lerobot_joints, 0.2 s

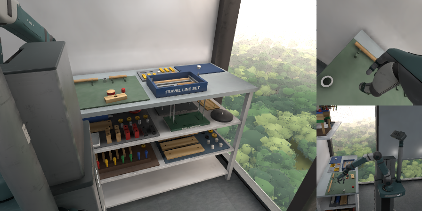R joints 102 15 106 23 -5, -48 -549 94, -5 1 -100, -15 -99 -1, 14, tips 15 26 124, 15 67 125, 6 43 74. Torso joints 472. Base. Camera -198 466 460, -29 -82 -49, -94 33 1
{"j1.pos": 102.4, "j2.pos": 15.1, "j3.pos": 105.6, "j4.pos": 22.6, "j5.pos": -5.0, "grip.pos": 15, "thumb_x.pos": 14.8, "thumb_y.pos": 26.3, "thumb_z.pos": 124.0, "index_x.pos": 15.1, "index_y.pos": 67.3, "index_z.pos": 124.9, "middle_x.pos": 6.4, "middle_y.pos": 43.3, "middle_z.pos": 74.4, "t1.pos": 471.6, "forward.pos": 0.0, "left.pos": 0.0, "turn_left.pos": 0.0}

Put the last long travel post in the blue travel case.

{"j1.pos": 102.9, "j2.pos": 23.4, "j3.pos": 95.0, "j4.pos": 24.3, "j5.pos": -8.2, "grip.pos": 15, "thumb_x.pos": 15.0, "thumb_y.pos": 26.2, "thumb_z.pos": 123.9, "index_x.pos": 14.9, "index_y.pos": 67.7, "index_z.pos": 124.8, "middle_x.pos": 6.3, "middle_y.pos": 44.1, "middle_z.pos": 74.5, "t1.pos": 471.5, "forward.pos": 0.2, "left.pos": 0.0, "turn_left.pos": 0.0}
